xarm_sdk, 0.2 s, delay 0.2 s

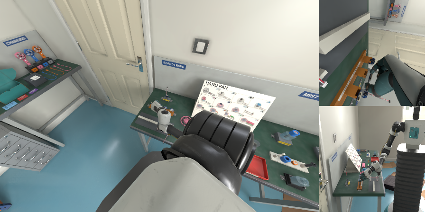R 401 -457 858, 27 -80 -54, 95 31 1, 17, tips 15 24 124, 15 69 125, 7 44 70, -10 41 62, -21 39 56. Base. Head -48 52. Camera 40 -60 1540, 41 -46 -79, -74 -67 0
arm.set_servo_cartesian([401.4, -457.1, 858.1, 178.7, 57.1, 107.0])
arm.set_gripper_position(150)
arm.move_thumb(15.3, 24.4, 124.1)
arm.move_index(15.3, 68.7, 125.4)
arm.move_middle(6.8, 43.9, 69.5)
arm.move_ring(-9.6, 40.9, 61.6)
arm.move_little(-21.3, 39.4, 55.9)
base.move(0.0, 0.0, 0.0)
head.move(-48.0, 52.0)

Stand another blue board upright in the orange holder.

arm.set_servo_cartesian([404.6, -456.7, 865.4, 178.5, 38.8, 105.4])
arm.set_gripper_position(17)
arm.move_thumb(15.4, 27.4, 123.7)
arm.move_index(15.8, 65.3, 124.7)
arm.move_middle(6.7, 43.9, 70.2)
arm.move_ring(-9.7, 41.0, 61.4)
arm.move_little(-21.0, 39.4, 55.8)
